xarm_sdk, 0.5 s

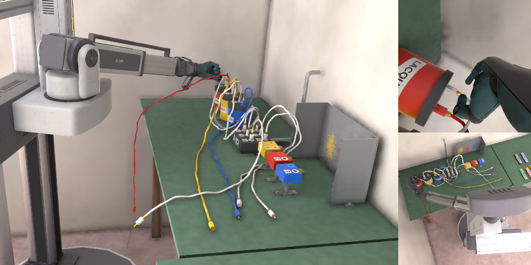R 479 773 950, 97 -1 -24, 1 100 1, 8, tips 17 29 105, 18 68 105, 6 36 86, -8 31 77, -18 33 69. Base. Camera 611 -1305 1518, -10 92 -38, 99 13 5
arm.set_servo_cartesian([479.3, 772.5, 950.3, 177.7, 76.0, 177.2])
arm.set_gripper_position(75)
arm.move_thumb(17.1, 28.5, 104.5)
arm.move_index(17.7, 67.6, 104.9)
arm.move_middle(6.2, 35.9, 86.4)
arm.move_ring(-8.4, 31.3, 77.4)
arm.move_little(-18.2, 32.6, 68.8)
base.move(0.0, 0.0, 0.0)

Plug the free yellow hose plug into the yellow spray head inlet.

arm.set_servo_cartesian([436.6, 719.0, 1018.8, 162.1, 70.5, 156.8])
arm.set_gripper_position(77)
arm.move_thumb(17.3, 28.1, 104.9)
arm.move_index(17.7, 66.6, 105.0)
arm.move_middle(6.1, 36.0, 86.9)
arm.move_ring(-8.4, 31.3, 78.1)
arm.move_little(-18.1, 32.3, 70.3)
base.move(-0.2, -0.1, 0.0)
